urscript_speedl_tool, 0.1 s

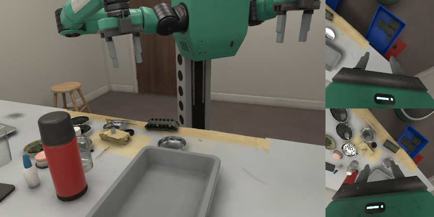R -110 135 694, 9 99 -6, 87 -5 50, 62. L 361 98 708, -2 100 -6, 98 4 19, 62. Camera 1122, -2 38 92, 100 6 0

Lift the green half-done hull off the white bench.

speedl(in_tool([0.026, 0.028, 0.099, -0.24, -0.41, -0.60]), a=5) # right
rq_move(112) # right
speedl(in_tool([-0.042, -0.053, 0.054, 0.20, -0.25, 0.72]), a=5) # left
rq_move(112) # left
